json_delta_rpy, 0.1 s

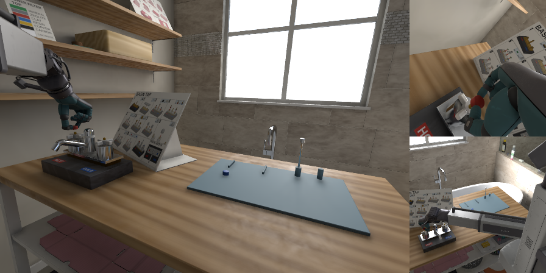R 527 589 133, 0 1 -100, 88 48 1, 1, tips 18 32 104, 18 63 105, 7 33 74, -8 29 67, -17 31 59. Base. Camera 201 -141 273, 83 52 -22, 54 -84 3

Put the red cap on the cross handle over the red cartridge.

{"arm": {"position": {"x": 0.5, "y": -0.2, "z": -2.3}, "rotation": {"roll": -0.1, "pitch": 1.1, "yaw": 0.0}}}
